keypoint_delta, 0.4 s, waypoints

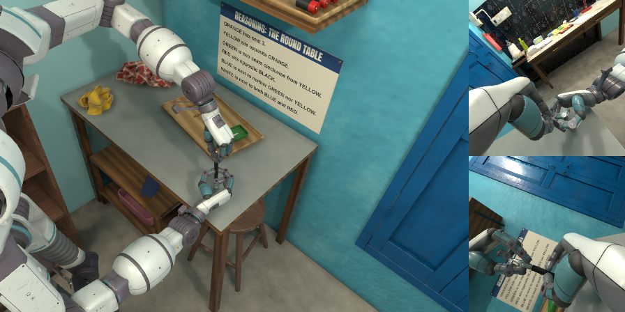R 19 1005 898, -6 -24 97, 100 -2 6, 0, tips 24 43 134, 27 69 136, 8 56 79. L 18 936 893, 1 100 1, -75 0 66, 0, tips 21 -42 153, 25 -69 155, 9 -54 80. Base. Camera 1110, 6 72 69, 100 -8 0

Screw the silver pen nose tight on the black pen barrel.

R501500499499500500499500500t501511495i502489493m500500500 L503500502507500503490499492t501491497i501510497m500499499 B500500500
